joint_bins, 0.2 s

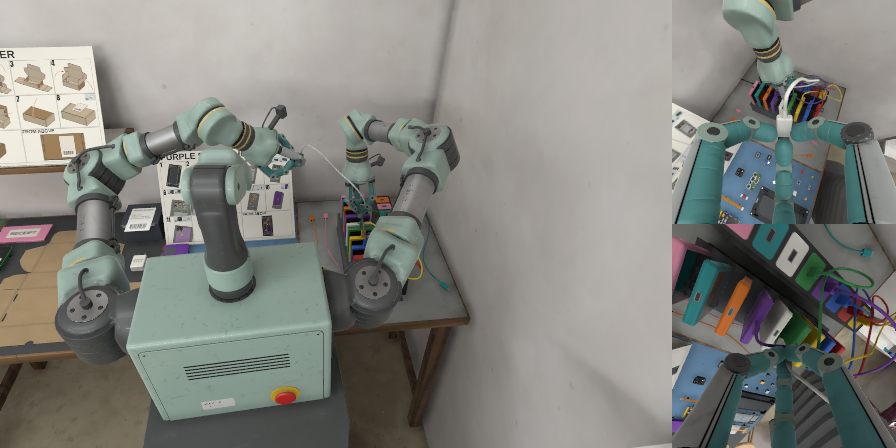R joints 110 37 -124 77 -98 104 -3, 533 -313 214, -21 -6 -98, -98 -3 21, 0, tips 0 -6 146, 7 4 146, -7 5 147. L joints 95 16 -66 110 -121 81 -55, 463 -131 424, 27 -70 -66, -69 -62 38, 8, tips 0 16 133, 14 -8 134, -4 -2 127. Torso joints 422. Base. Camera -422 -77 1002, 74 -13 -66, -16 -99 2

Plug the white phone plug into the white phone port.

128 128 128 127 128 128 128 0 128 128 128 128 128 128 128 128 128 128 128 128 127 129 128 127 0 128 128 128 128 128 128 128 128 128 128 128 128 128
